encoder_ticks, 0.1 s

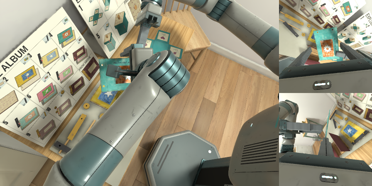R joints 71 40 -56 98 -56 77 22, 566 -62 236, -25 81 -53, 42 -40 -82, 1. L joints 92 29 -73 126 -106 90 137, 559 18 238, 44 -27 -85, 54 -68 50, 128. Torso joints 634. Base. Camera 433 277 732, 11 -42 -90, -86 -50 13
2854,2500,1413,3158,1408,2923,2293,1,3100,2374,1220,3482,841,3074,3603,128,634,0,0,2048

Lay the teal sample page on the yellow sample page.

2827,2501,1412,3142,1430,2907,2312,0,3095,2368,1216,3478,832,3072,3604,128,634,0,0,2048
